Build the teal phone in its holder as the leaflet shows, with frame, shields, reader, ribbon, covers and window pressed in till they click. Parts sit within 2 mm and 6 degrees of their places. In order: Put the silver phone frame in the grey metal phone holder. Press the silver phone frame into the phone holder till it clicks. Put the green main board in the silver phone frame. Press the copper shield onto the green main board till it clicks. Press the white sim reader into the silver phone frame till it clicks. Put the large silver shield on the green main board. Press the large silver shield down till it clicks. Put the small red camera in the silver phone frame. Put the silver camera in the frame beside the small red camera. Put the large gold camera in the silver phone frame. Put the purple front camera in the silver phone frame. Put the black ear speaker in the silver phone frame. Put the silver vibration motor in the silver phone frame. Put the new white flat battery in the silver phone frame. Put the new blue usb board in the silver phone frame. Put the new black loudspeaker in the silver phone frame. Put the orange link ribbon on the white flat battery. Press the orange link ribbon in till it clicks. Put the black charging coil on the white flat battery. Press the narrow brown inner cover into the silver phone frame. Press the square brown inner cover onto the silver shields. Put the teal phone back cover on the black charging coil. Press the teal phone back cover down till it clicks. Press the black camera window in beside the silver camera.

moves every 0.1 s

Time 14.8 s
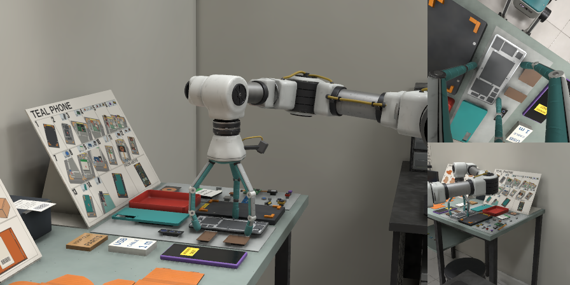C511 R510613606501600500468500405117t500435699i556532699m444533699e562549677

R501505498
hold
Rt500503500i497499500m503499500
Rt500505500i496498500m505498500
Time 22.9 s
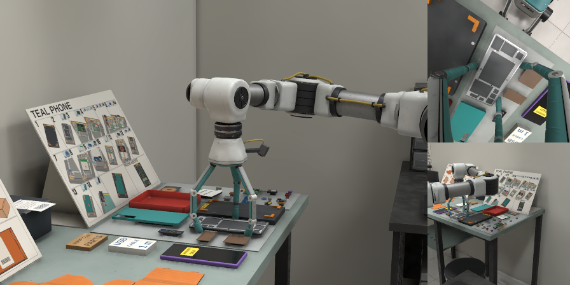C511 R510614606500600500469500405111t500438700i553531699m447531699e562550677

Rt500504500i495497500m505497500
Rt500504500i495497500m505497500
Rt500500499i499499500m505497500
Rt500499500
Rm505497500
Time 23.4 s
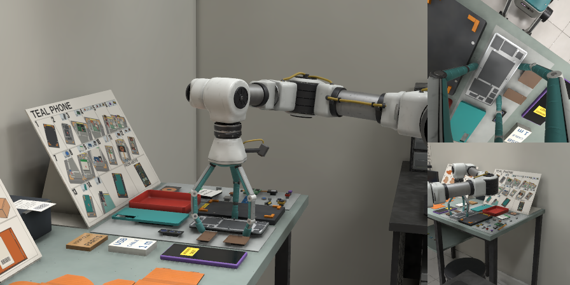C511 R510614606500600500469500405103t500439699i550529699m453528699e562550677

Rt500506500i494496500m504497500
Rt500516499i483490499m514491499
Rt500524498i474484497m523485497
Rt500524498i475483496m525483496
Rt500529497i479480496m522481496
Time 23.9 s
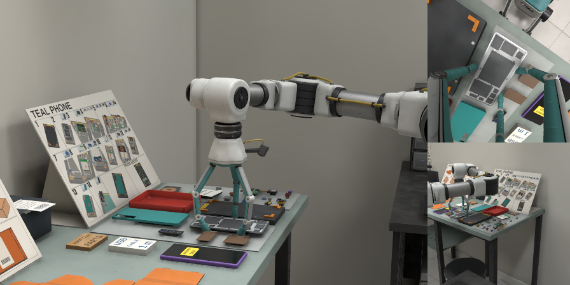C511 R510614606500600500469500405084t500442699i534527698m466526698e562550677

Rt500527497i489480497m512480497
Rt500531497i481481496m517483496
Rt500525497i481489496m518489496
Rt500526496
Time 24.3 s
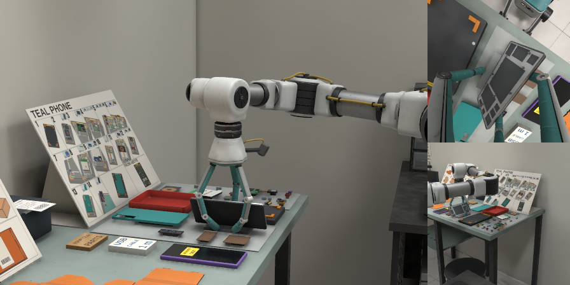C511 R510614606500600500469500405044t500459698i518514696m482513696e562550677

Rt500522497i493491498m508491498
R500500499t500513499i499494499m502494499
Rt500515498i497493498m503493498
Rt500516498i496492498m505492498
Rt500517497i494491497m506491497
R501499499500500500500t500518497i493490497m507490497
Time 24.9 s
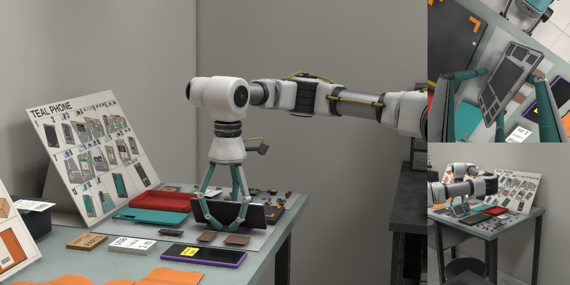C511 R510613606500600501469501405036t500464698i513514696m487513696e562550677

Rt500519496i492489496m509489496
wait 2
Rt500520496i491489496
Rt500511498i500494499m501494499
Rt500491502i521506504m479506504
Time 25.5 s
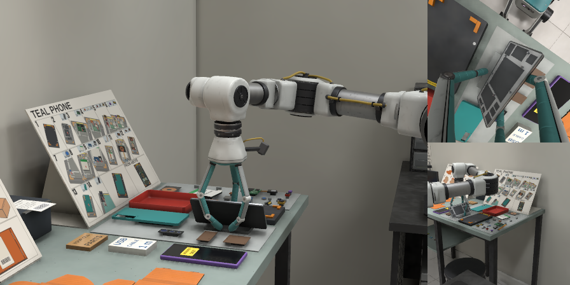C511 R510613606500600501469501405036t500464698i513514696m487514696e562549677

Rt500474502i539517504m461517504
Rt500470501i542519503m457520503
R500501500t500470499i525513499m475514499
Rt500491499m491505499
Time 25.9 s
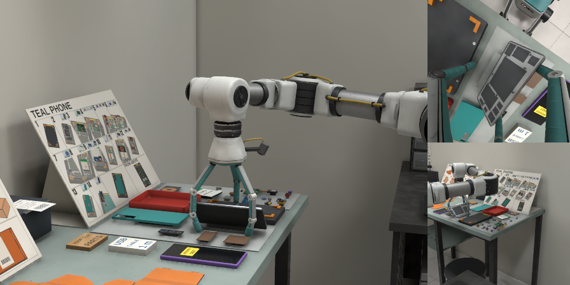C511 R510614606500600501469501405116t500434699i555532700m445532700e562550677

Rt500500501
Rt500504500
R501497498t500503500
R501495498499500500500
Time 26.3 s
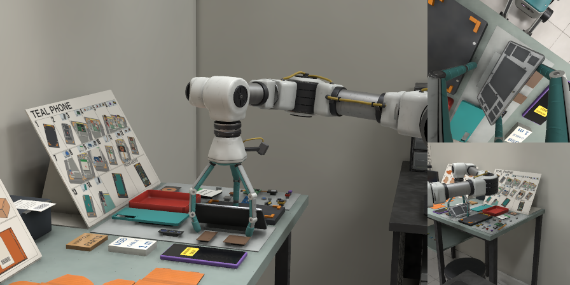C511 R510613606500600501469501405118t500435699i557533699m443533700e562550677

R501490498
R500486498
R500485499
R501486499
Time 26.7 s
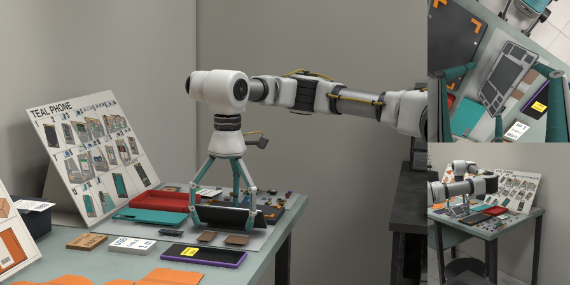C511 R510609606500600500469500405118t500435699i557533699m443533700e562548677

R501490499
hold
hold
hold
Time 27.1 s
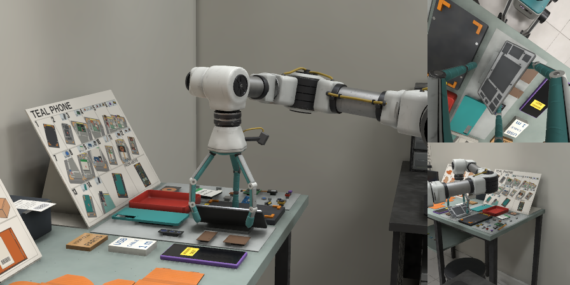C511 R510608606500600500469500405118t500435699i557533699m443533700e562547677

hold
hold
R501501499
R501503500t500501500i499499500m501499500
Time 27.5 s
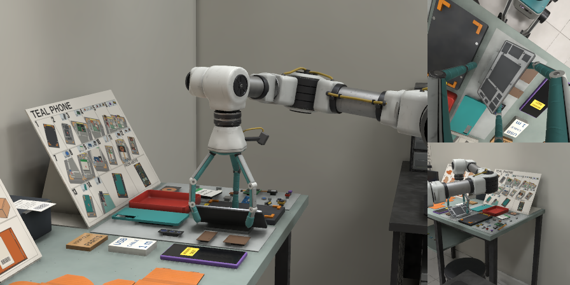C511 R510608606500600500469500405118t500435699i557533699m443533700e562547677

R501505500
R501506501t500502500i498499500
R501506501t500503500i495498501m503498500
R501506502t500509500i489494500m510494500
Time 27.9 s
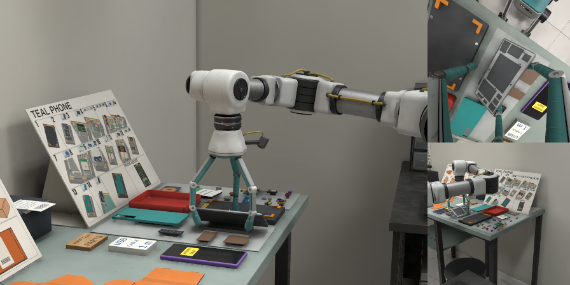C511 R510610606500600500469500405112t500438699i554531699m445532699e562548677

R502506502t500515500i482489500m518489500
R502506502t500501500i500499500m500499500
R502505501i506503500m495503500
R502504501t500501500i504502500m498501500
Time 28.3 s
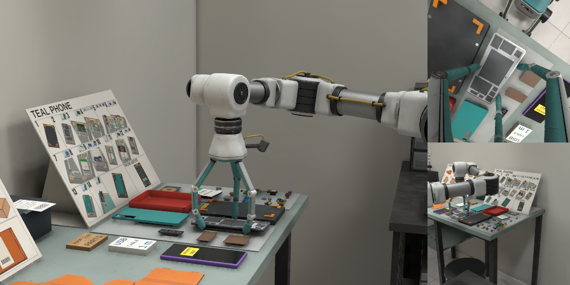C511 R511612607500600500469500405103t500442699i550529699m450529700e563549678

R501503501t500501500i501501500m500501500
R501503500t500498500i501501500m499501500
R501503499
Rt500496500
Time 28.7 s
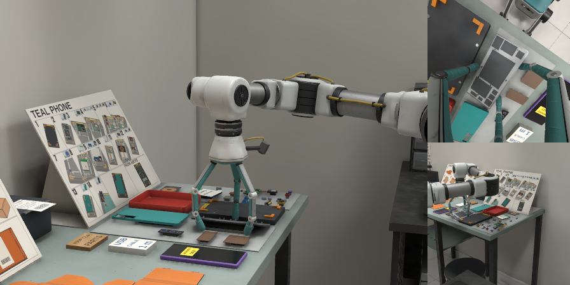C511 R511613608500600500469500405104t500441699i550529699m450529700e563550679

R500502499m499500500
hold
R500501499
R501501499t500501500
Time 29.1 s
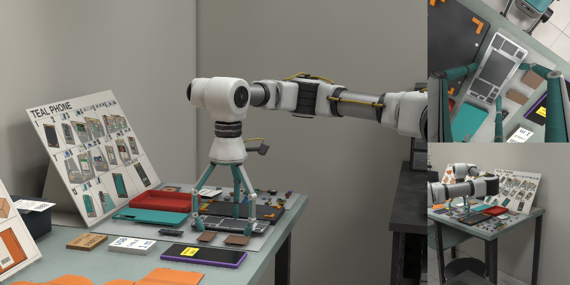C511 R511614608500600500469500405106t500439699i551530699m449529700e563550679

R501502499
R501499499t500502500
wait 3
Rt500502500
hold
Ri501500500m499500500
Rt500498501i503501500m496502500
R500498498t500501501i501500500m498501500
Rt500495500i505502500m493503500
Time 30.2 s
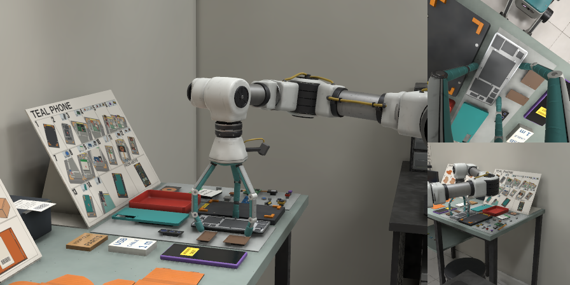C511 R511614608500600500469500405109t500439700i552530699m447531700e563550679

R500498497t500495500i504502500
Rm497502500
Rt500498500i502501500
Rm501500500
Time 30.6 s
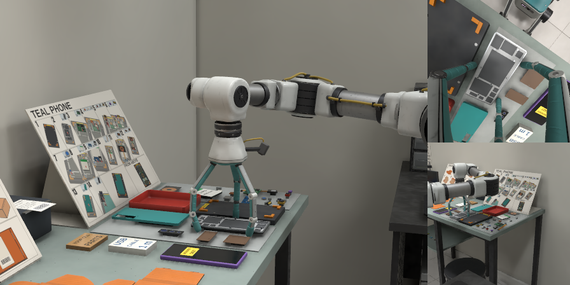C511 R511614607500600500469500405118t500434700i557532700m443533700e563550678

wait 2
R501496499
R502494499
R502492499
R503493499501500501500
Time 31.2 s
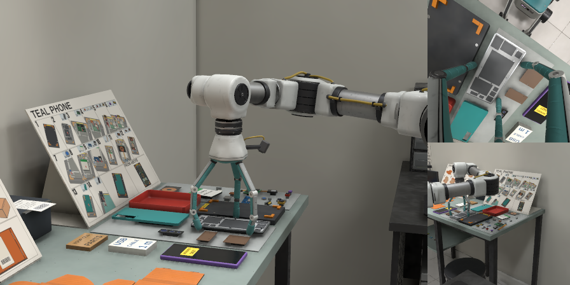C511 R511612607500600500469500405118t500434700i557532700m443533700e563550678

R502497499
R502502499
R501504499
R500504499
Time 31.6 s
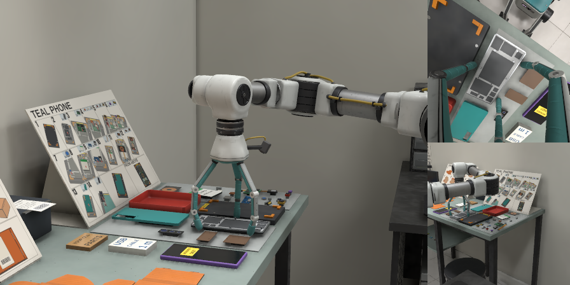C511 R511613607500600500469500405118t500434700i557532700m443533700e563550679

R500502499
hold
hold
Rt500504500i496498500m504498500
hold
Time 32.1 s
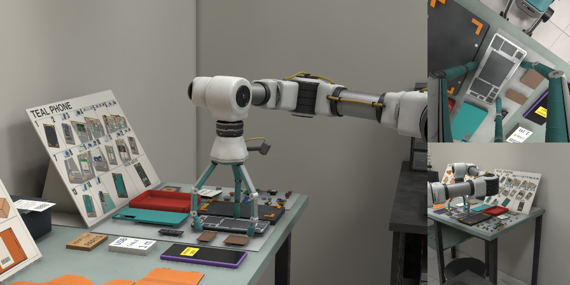C511 R511613607500600501469500405117t500435700i556532699m444532700e563550679

Rt500504500i496498500m504498500
Rt500504500i496498500m504497500
Rt500504500i496498500m504497500
Rt500504500i496497500m504497500
Rt500499500i496497500m504498500
Ri500499500m504497500
Rm504497500
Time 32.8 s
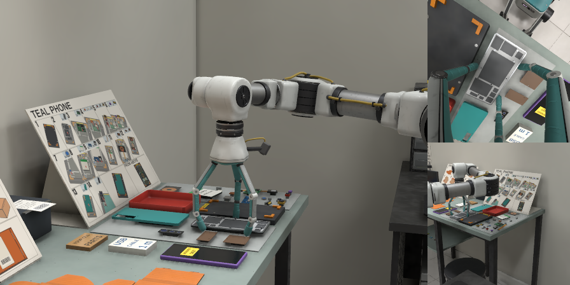C511 R511613607500600500469500405103t500439700i549528699m451528699e563550679

Rm504497500
Ri499499500m501499500
Rt500509500i488493500m510494500
Rt500518499i477487498m520488498
Rt500524498i473484496m527483496
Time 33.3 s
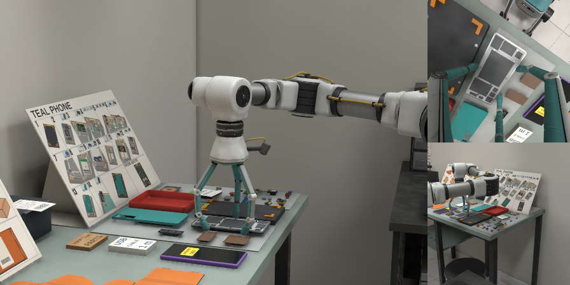C511 R511613607500600500469500405089t500440699i538526699m462526699e563550679

Rt500524498i481485497m520484496
Rt500531497i488481497m515480496
Rt500528497i496480498m506479497
Ri497478498m504477498
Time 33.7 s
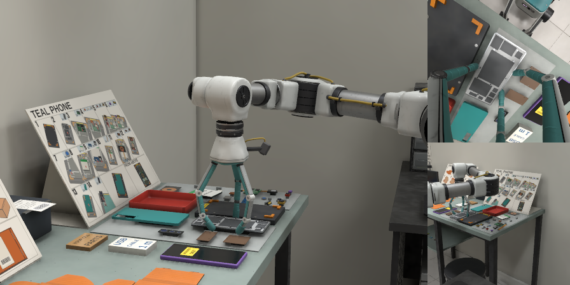C511 R511614607500600500469500405079t500440699i530525698m471525698e563550679

Ri498478498m503477498
Rt500529498i498479498m502477498
Ri499479498m500478497
R501495499
R501491499
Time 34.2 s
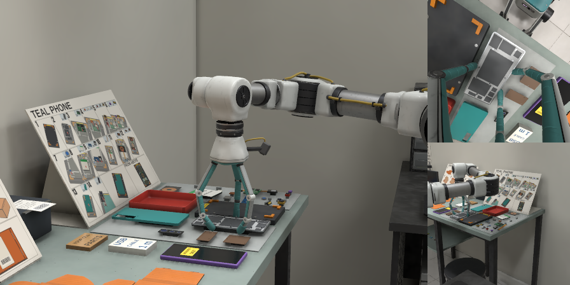C511 R511613607500600500469500405079t500438699i531522699m470522699e563550679

R501486500
R502482504
R504482517
R507484532
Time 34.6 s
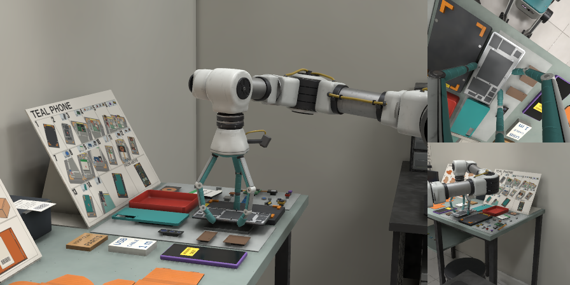C511 R512609609499600501469500405079t500438699i531522699m470522698e564548680

R511489548500501500500
R513494558
R513499557
R510502548
